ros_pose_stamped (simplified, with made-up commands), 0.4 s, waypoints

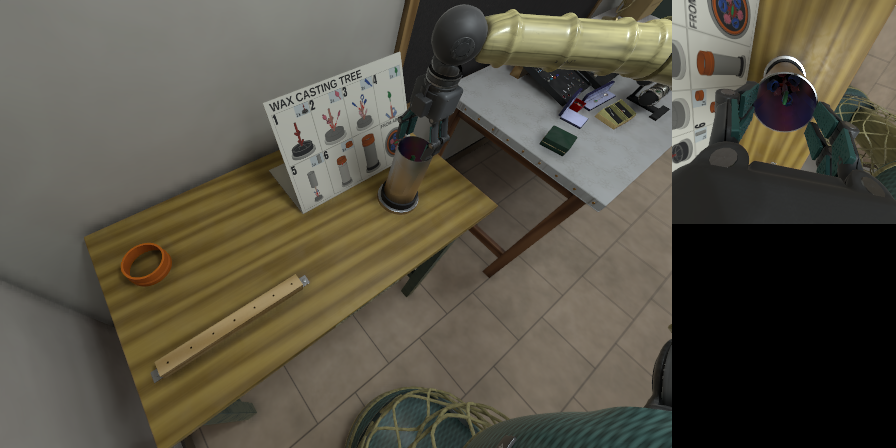R 647 -383 223, 0 1 -100, -99 13 0, 72. Base. Camera 414 147 707, 35 -40 -85, -69 -72 6
pose: {position: {x: 0.6469, y: -0.3834, z: 0.2225}, orientation: {x: -0.660, y: 0.752, z: 0.001, w: 0.004}}
gripper: {position: 0.0721}
base: {forward: 0.0000, left: 0.0000, turn_left: 0.000}

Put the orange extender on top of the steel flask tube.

pose: {position: {x: 0.7026, y: -0.2560, z: 0.2335}, orientation: {x: -0.733, y: 0.681, z: 0.000, w: 0.002}}
gripper: {position: 0.1106}
base: {forward: -0.0001, left: 0.0000, turn_left: 0.000}
